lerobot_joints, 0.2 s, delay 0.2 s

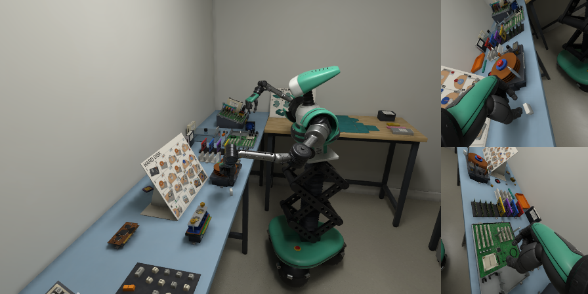R joints 127 113 -87 125 108 -85 -14, 335 -398 227, 0 0 -100, 87 50 0, 15, tips 15 26 124, 16 68 125, 6 44 75, -10 40 66, -21 39 60. L joints 72 54 -45 57 102 -98 -82, 545 395 83, 0 0 -100, -11 99 0, 9, tips 15 -30 125, 15 -64 126, 6 -43 74, -10 -40 66, -21 -39 59. Torso joints 233. Base. Camera 620 1650 762, -2 -93 -37, -100 3 -2
{"right_j1.pos": 127.1, "right_j2.pos": 113.0, "right_j3.pos": -87.2, "right_j4.pos": 124.7, "right_j5.pos": 108.0, "right_j6.pos": -85.1, "right_j7.pos": -13.9, "right_grip.pos": 15, "right_thumb_x.pos": 15.1, "right_thumb_y.pos": 26.2, "right_thumb_z.pos": 124.0, "right_index_x.pos": 15.5, "right_index_y.pos": 67.7, "right_index_z.pos": 125.4, "right_middle_x.pos": 6.5, "right_middle_y.pos": 43.7, "right_middle_z.pos": 74.6, "right_ring_x.pos": -9.7, "right_ring_y.pos": 40.1, "right_ring_z.pos": 65.9, "right_little_x.pos": -21.1, "right_little_y.pos": 38.9, "right_little_z.pos": 59.7, "left_j1.pos": 72.3, "left_j2.pos": 54.2, "left_j3.pos": -45.4, "left_j4.pos": 57.5, "left_j5.pos": 102.1, "left_j6.pos": -97.9, "left_j7.pos": -82.3, "left_grip.pos": 10, "left_thumb_x.pos": 14.9, "left_thumb_y.pos": -29.8, "left_thumb_z.pos": 124.7, "left_index_x.pos": 14.9, "left_index_y.pos": -64.4, "left_index_z.pos": 125.9, "left_middle_x.pos": 6.2, "left_middle_y.pos": -43.3, "left_middle_z.pos": 73.8, "left_ring_x.pos": -9.9, "left_ring_y.pos": -40.1, "left_ring_z.pos": 66.2, "left_little_x.pos": -21.5, "left_little_y.pos": -39.3, "left_little_z.pos": 59.4, "t1.pos": 233.4, "forward.pos": 0.0, "left.pos": 0.0, "turn_left.pos": 0.0}

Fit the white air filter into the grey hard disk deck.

{"right_j1.pos": 127.1, "right_j2.pos": 113.0, "right_j3.pos": -87.2, "right_j4.pos": 124.7, "right_j5.pos": 108.0, "right_j6.pos": -85.1, "right_j7.pos": -13.9, "right_grip.pos": 15, "right_thumb_x.pos": 15.2, "right_thumb_y.pos": 26.0, "right_thumb_z.pos": 124.0, "right_index_x.pos": 15.4, "right_index_y.pos": 67.5, "right_index_z.pos": 125.3, "right_middle_x.pos": 6.5, "right_middle_y.pos": 43.5, "right_middle_z.pos": 74.4, "right_ring_x.pos": -9.7, "right_ring_y.pos": 40.1, "right_ring_z.pos": 65.9, "right_little_x.pos": -20.7, "right_little_y.pos": 38.7, "right_little_z.pos": 59.8, "left_j1.pos": 70.8, "left_j2.pos": 54.1, "left_j3.pos": -45.6, "left_j4.pos": 56.3, "left_j5.pos": 101.7, "left_j6.pos": -97.0, "left_j7.pos": -84.6, "left_grip.pos": 10, "left_thumb_x.pos": 15.0, "left_thumb_y.pos": -29.5, "left_thumb_z.pos": 124.7, "left_index_x.pos": 14.7, "left_index_y.pos": -64.2, "left_index_z.pos": 125.8, "left_middle_x.pos": 6.3, "left_middle_y.pos": -43.5, "left_middle_z.pos": 73.6, "left_ring_x.pos": -9.9, "left_ring_y.pos": -40.1, "left_ring_z.pos": 66.0, "left_little_x.pos": -21.2, "left_little_y.pos": -39.4, "left_little_z.pos": 59.4, "t1.pos": 233.5, "forward.pos": 0.0, "left.pos": 0.0, "turn_left.pos": 0.0}
